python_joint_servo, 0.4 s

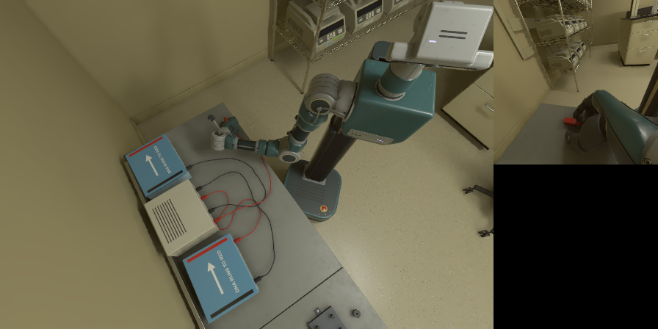R joints 7 6 81 88 -63 -97 150, -20 -582 13, -47 -54 -69, -75 66 0, 17, tips 15 24 124, 15 69 126, 7 44 74, -10 40 66, -22 39 60. Torso joints 768. Base. Camera 584 -217 1077, -35 -16 -92, -31 95 -5
arm.servo_j([0.127, 0.099, 1.409, 1.527, -1.098, -1.701, 2.615])
arm.gripper.move(0.017)
arm.move_thumb(0.015, 0.024, 0.124)
arm.move_index(0.015, 0.069, 0.126)
arm.move_middle(0.007, 0.044, 0.074)
arm.move_ring(-0.010, 0.040, 0.066)
arm.move_little(-0.022, 0.039, 0.060)
torso.move(0.768)
base.move(0.000, 0.000, 0.000)

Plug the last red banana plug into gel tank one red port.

arm.servo_j([0.129, 0.100, 1.411, 1.527, -1.101, -1.708, 2.617])
arm.gripper.move(0.008)
arm.move_thumb(0.015, 0.030, 0.124)
arm.move_index(0.016, 0.060, 0.126)
arm.move_middle(0.006, 0.044, 0.074)
arm.move_ring(-0.010, 0.041, 0.066)
arm.move_little(-0.021, 0.039, 0.060)
